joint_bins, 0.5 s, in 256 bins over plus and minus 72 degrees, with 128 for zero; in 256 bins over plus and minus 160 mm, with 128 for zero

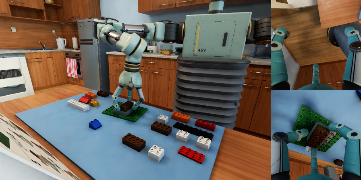R joints 95 57 -110 118 -128 98 -50, 419 -318 800, -2 -12 -99, -14 -98 12, 66, tips 0 -29 143, 42 18 146, -44 17 146. L joints 112 50 -96 95 -118 124 -87, 496 301 1010, 0 0 -100, 0 -100 0, 142, tips 0 82 147, 71 -41 147, -71 -41 147. Torso joints 274. Base. Camera 945 -98 1050, -90 -32 -31, -34 94 0

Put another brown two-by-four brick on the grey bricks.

128 128 128 128 128 128 128 151 128 122 129 125 128 128 132 129 128 128 128 128 128 128 128 128 255 128 128 128 128 128 128 128 128 128 128 128 128 128
